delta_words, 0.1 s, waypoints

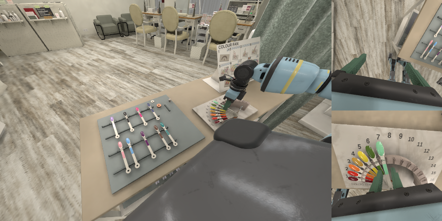R 338 432 434, 2 100 -1, 70 0 71, 24. L -403 185 -25, 0 100 0, 79 0 61, 110. Base. Head -37 47. Camera 486, 0 73 68, 100 0 0

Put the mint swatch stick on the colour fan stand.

R left 1 up 16 tipaway 0 open 1 L away 1 B500500500 E504499
